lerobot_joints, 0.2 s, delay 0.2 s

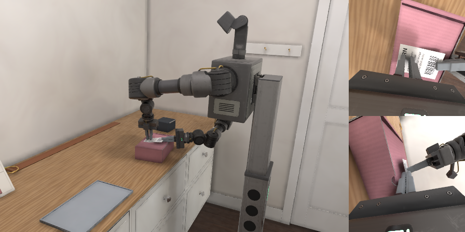R joints 16 21 -89 103 59 -16 -73, 444 -11 93, 89 44 -10, 10 2 99, 0. L joints 81 7 -105 81 -61 -4 82, 530 7 95, 3 -21 -98, -99 -15 0, 11. Torso joints 875. Base. Camera -240 1421 708, 38 -88 -28, -91 -41 4
{"right_j1.pos": 16.1, "right_j2.pos": 21.1, "right_j3.pos": -89.0, "right_j4.pos": 103.1, "right_j5.pos": 58.8, "right_j6.pos": -16.5, "right_j7.pos": -73.2, "right_grip.pos": 0, "left_j1.pos": 81.3, "left_j2.pos": 6.7, "left_j3.pos": -104.7, "left_j4.pos": 80.6, "left_j5.pos": -61.1, "left_j6.pos": -4.4, "left_j7.pos": 81.7, "left_grip.pos": 10, "t1.pos": 874.7, "forward.pos": 0.0, "left.pos": 0.0, "turn_left.pos": 0.0}

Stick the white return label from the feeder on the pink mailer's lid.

{"right_j1.pos": 16.2, "right_j2.pos": 21.4, "right_j3.pos": -89.3, "right_j4.pos": 104.2, "right_j5.pos": 59.2, "right_j6.pos": -16.9, "right_j7.pos": -73.9, "right_grip.pos": 13, "left_j1.pos": 80.7, "left_j2.pos": 6.5, "left_j3.pos": -105.1, "left_j4.pos": 79.7, "left_j5.pos": -60.6, "left_j6.pos": -4.4, "left_j7.pos": 81.1, "left_grip.pos": 10, "t1.pos": 873.8, "forward.pos": 0.0, "left.pos": 0.0, "turn_left.pos": 0.0}
